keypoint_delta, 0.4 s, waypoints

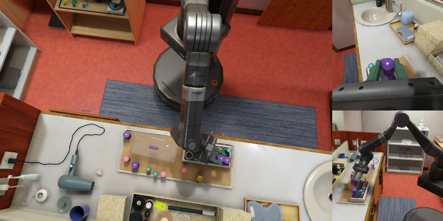R 227 926 53, 76 53 -37, -43 0 -90, 31. Camera 1073, 0 96 27, 100 0 0

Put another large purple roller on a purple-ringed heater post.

R499511500498500496502500504
